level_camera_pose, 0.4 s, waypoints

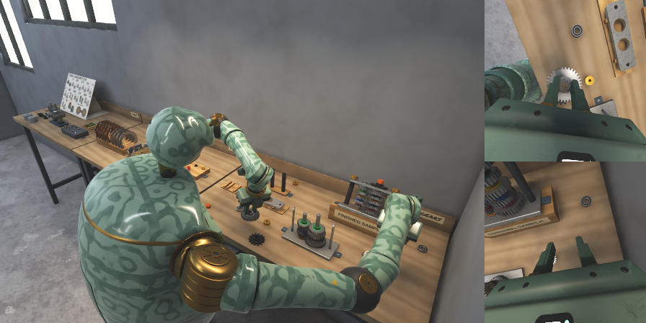R 485 690 713, 32 86 39, 78 0 -62, 41. L 16 695 866, -14 94 31, 93 1 36, 22. Base. Camera 1648, -1 49 87, 100 2 0
R621672428532586539578500438041 L504674466486594531593501536022 B500500500

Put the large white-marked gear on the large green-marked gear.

R621672428532586540578500438041 L534657456504594534599501487001
